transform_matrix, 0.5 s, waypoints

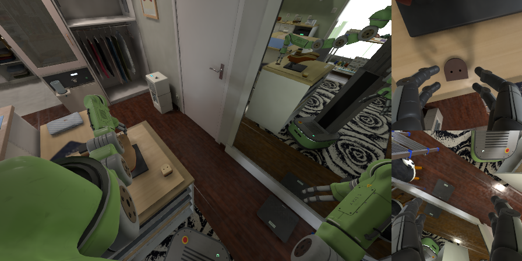R 425 -419 106, 0 0 -100, 0 100 0, 126, tips 18 -74 147, 18 74 147, -18 74 147, -18 -74 147. L 451 686 56, 0 -1 -100, -66 75 0, 67, tips 18 42 147, 18 -41 147, -18 -41 147, -18 41 147. Base. Head 20 47. Camera 108 29 693, 64 23 -73, 34 -94 0
right matrix: -1.000 0.000 -0.002 0.425 0.000 1.000 0.000 -0.419 0.002 0.000 -1.000 0.106; gripper: 0.126; thumb: 0.018 -0.074 0.147; index: 0.018 0.074 0.147; middle: -0.018 0.074 0.147; ring: -0.018 -0.074 0.147
left matrix: -0.750 -0.661 -0.002 0.451 -0.661 0.750 -0.005 0.686 0.005 -0.003 -1.000 0.056; gripper: 0.067; thumb: 0.018 0.042 0.147; index: 0.018 -0.041 0.147; middle: -0.018 -0.041 0.147; ring: -0.018 0.041 0.147
base: 0.000 0.000 0.000
head: 0.348 0.819

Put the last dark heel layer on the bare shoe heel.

right matrix: -1.000 0.000 -0.002 0.425 0.000 1.000 0.001 -0.419 0.002 0.001 -1.000 0.106
left matrix: -0.612 -0.791 0.000 0.452 -0.791 0.612 0.003 0.687 -0.002 0.001 -1.000 0.040
